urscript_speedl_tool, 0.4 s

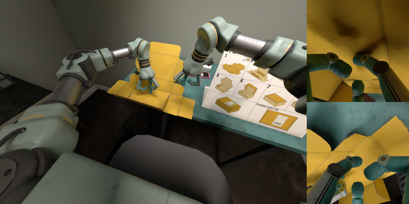R 161 340 431, -13 98 17, -17 15 -97, 9, tips 0 0 147, 16 9 108, -16 9 108. L -17 427 454, 18 93 -33, 24 29 93, 10, tips 0 -1 145, 17 -9 109, -17 -9 108. Base. Head 17 49. Camera 442, 0 75 66, 100 0 0

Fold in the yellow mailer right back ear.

speedl(in_tool([0.067, -0.025, 0.147, 0.05, -0.16, -0.38]), a=5) # right
rq_move(237) # right
set_thumb([0.000, 0.000, 0.000]) # right
set_index([0.000, 0.000, 0.000]) # right
set_middle([0.000, 0.000, 0.000]) # right
speedl(in_tool([-0.001, 0.000, 0.000, 0.00, 0.00, 0.00]), a=5) # left
rq_move(208) # left
set_thumb([0.000, 0.000, 0.000]) # left
set_index([0.000, 0.000, 0.000]) # left
set_middle([0.000, 0.000, 0.000]) # left
set_base([0.000, 0.000, 0.000])
set_head([0.00, 0.00])
